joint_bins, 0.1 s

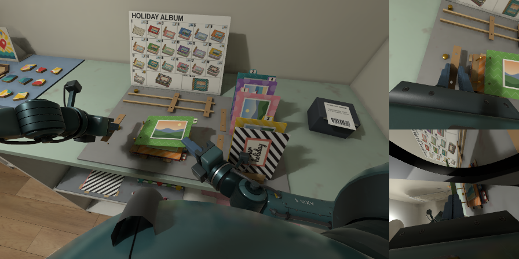R joints 3 43 -55 136 -44 -45 154, 388 -69 89, 90 42 -12, -7 -14 -99, 1. L joints 100 49 -116 118 -131 46 63, 510 143 86, 58 -27 -77, -42 -91 0, 20. Torso joints 345. Base. Head -14 49. Camera 105 -19 470, 64 -16 -75, -25 -97 0

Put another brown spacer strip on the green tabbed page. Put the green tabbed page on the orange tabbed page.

132 121 125 125 130 126 123 0 128 128 128 128 128 128 128 0 128 128 128 128 128 128
